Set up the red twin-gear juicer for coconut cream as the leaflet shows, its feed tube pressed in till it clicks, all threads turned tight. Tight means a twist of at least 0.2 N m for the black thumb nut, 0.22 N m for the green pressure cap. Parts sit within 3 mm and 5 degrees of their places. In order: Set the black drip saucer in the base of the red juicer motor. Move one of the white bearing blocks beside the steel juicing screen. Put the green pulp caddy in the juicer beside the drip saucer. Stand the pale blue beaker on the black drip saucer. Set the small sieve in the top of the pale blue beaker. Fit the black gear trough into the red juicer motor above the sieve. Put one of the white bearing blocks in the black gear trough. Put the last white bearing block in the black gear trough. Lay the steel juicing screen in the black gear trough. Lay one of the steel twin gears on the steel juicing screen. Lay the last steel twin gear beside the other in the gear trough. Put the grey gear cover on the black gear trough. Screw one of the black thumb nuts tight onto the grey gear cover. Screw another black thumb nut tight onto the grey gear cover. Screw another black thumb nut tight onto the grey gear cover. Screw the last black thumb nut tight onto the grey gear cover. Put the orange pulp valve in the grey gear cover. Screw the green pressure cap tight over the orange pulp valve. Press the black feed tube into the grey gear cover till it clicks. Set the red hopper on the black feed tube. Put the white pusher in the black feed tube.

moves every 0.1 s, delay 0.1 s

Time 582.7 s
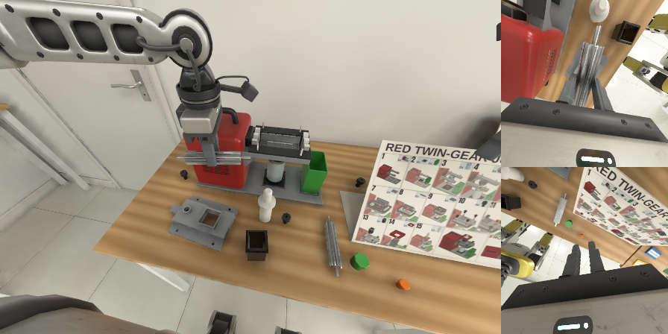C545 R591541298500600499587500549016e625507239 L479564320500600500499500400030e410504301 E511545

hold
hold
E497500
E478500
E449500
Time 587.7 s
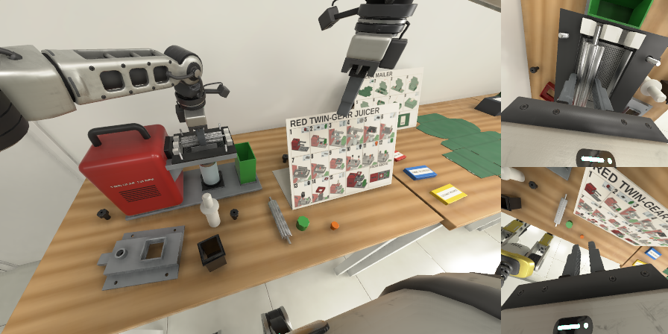C545 R547544330501600500559500581034e607508295 L462577358495598519528519406036e428516286 E484545

R482538488500513500500 L500488499
R479548486500516500500 L499477498499499501500
R478553485500518500500 L495472494499498501500
R477554485500519501500e493508510 L489472488499496500500
R478555486501518501500e490507512 L478471476498492499500
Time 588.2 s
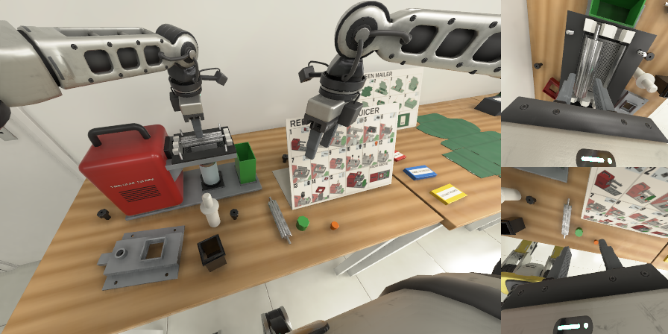C545 R536571323500600500581500559052e604513299 L459564353493598517532518407034e425510284 E484545

R479555487501518500500 L469470464497489499500
R480555487500517500500 L464468458497486499500
R480556487500516501500 L463469456497484498500
R481555487500514501500 L462472455496483498500e462481464
R483552489501512501500 L461476454496482498500
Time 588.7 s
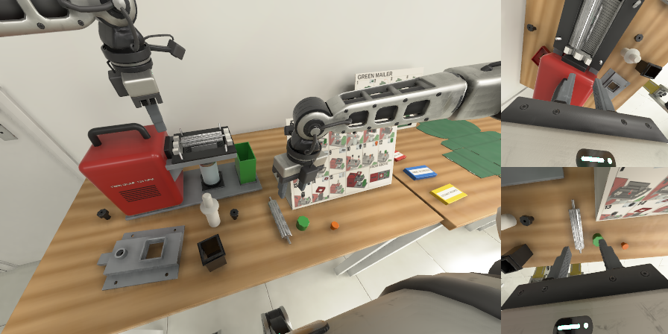C545 R525601316500600499594500533052e594521309 L440549331493599510557513419034e404499268 E484545

R489542494501508501500 L460480453496480497500
R495531497500504500500 L460484452496480497500
R499517499 L459486451496481497500
L459489450496481497500
L459493450497481497500e473508450
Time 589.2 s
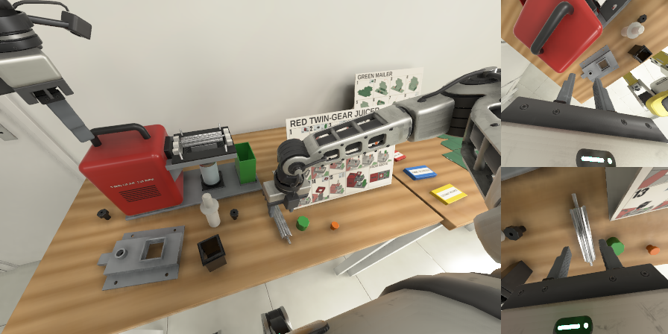C545 R523613314500600500596500528052e589528312 L420541307496600504580505441034e386498244 E484545

Re500497500 L460497453497483497500
L467500461497487497500
L475502471498490498500
L486502484
L496501495499498500500
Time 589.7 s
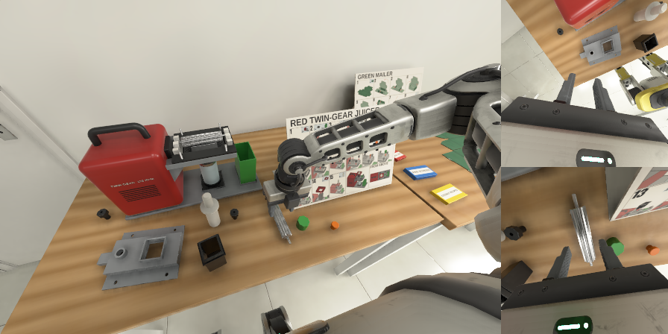C545 R523612314500600500596500528052e589527313 L405540289500600501591500459034e378505225 E484545

L500500500
hold
R500501500
R500508501
R500516503500499500500
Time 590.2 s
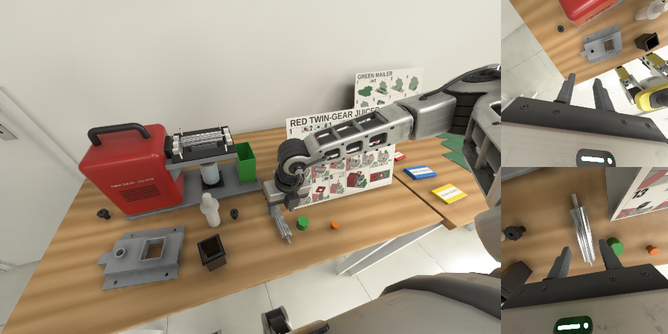C545 R523613315500600500596500528052e589528313 L405540289500600500592500460034e378505226 E484545

R500523502
R500526500
R500518500
R500508501
hold
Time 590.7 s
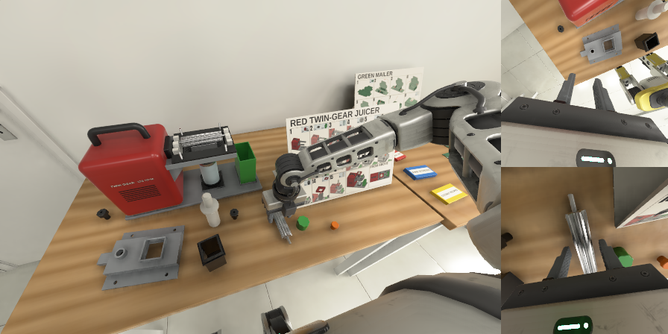C545 R523623315500600500596500529052e586533314 L405540289500600500592500460034e378505225 E484545

hold
R500500500501500500460
R500500500501500500460
R500500499500500500460
R500500500500500500490
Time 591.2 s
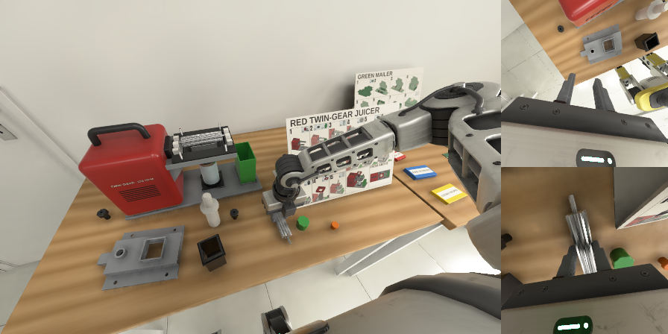C545 R523623315500600501596500529030e586533314 L405540289500600500592500460034e378505225 E484545

R500500500500500500490
R500500500500500500490
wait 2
R500485500500498500500e501489500
R498469501500495500500
R492452505501488498500
R488441508501482497500
R484438510502478497500
